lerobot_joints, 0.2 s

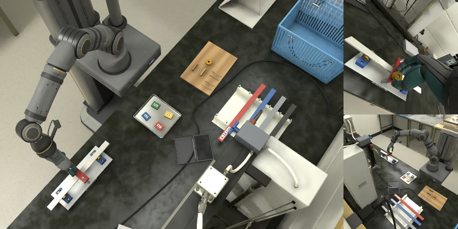R joints 75 31 -2 76 39 63 -82, 279 -463 56, -1 0 -100, 99 -16 -1, 24, tips 13 21 104, 20 60 105, 5 56 105. Torso joints 518. Base. Camera 726 -457 1222, -22 29 -93, 79 61 0
{"j1.pos": 74.9, "j2.pos": 31.0, "j3.pos": -1.5, "j4.pos": 75.6, "j5.pos": 38.8, "j6.pos": 62.9, "j7.pos": -81.7, "grip.pos": 30, "thumb_x.pos": 13.1, "thumb_y.pos": 21.3, "thumb_z.pos": 104.0, "index_x.pos": 19.9, "index_y.pos": 60.0, "index_z.pos": 105.1, "middle_x.pos": 5.3, "middle_y.pos": 56.4, "middle_z.pos": 104.8, "t1.pos": 518.0, "forward.pos": 0.0, "left.pos": 0.0, "turn_left.pos": 0.0}

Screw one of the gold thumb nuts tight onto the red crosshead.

{"j1.pos": 66.7, "j2.pos": 21.7, "j3.pos": -7.5, "j4.pos": 89.6, "j5.pos": 35.9, "j6.pos": 43.5, "j7.pos": -57.9, "grip.pos": 8, "thumb_x.pos": 13.5, "thumb_y.pos": 31.8, "thumb_z.pos": 101.2, "index_x.pos": 19.6, "index_y.pos": 57.8, "index_z.pos": 104.6, "middle_x.pos": 4.8, "middle_y.pos": 52.7, "middle_z.pos": 103.6, "t1.pos": 518.0, "forward.pos": 0.0, "left.pos": -0.1, "turn_left.pos": 0.0}
